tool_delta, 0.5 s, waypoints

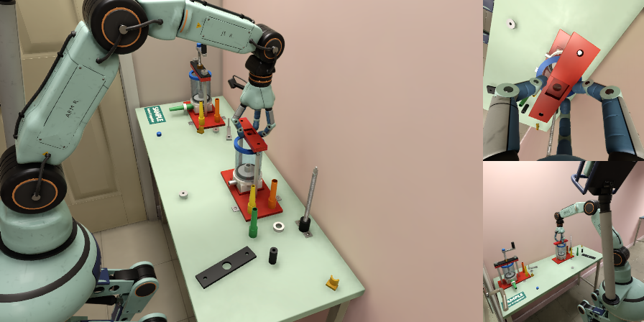R 52 532 844, -5 100 1, 93 4 36, 38, tips 0 -36 147, 18 14 143, -17 14 143. Base. Camera 741, 2 60 80, 100 -3 0

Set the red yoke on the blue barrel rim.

R500501511500500500484t500521493i498487497m502487497 B500500500
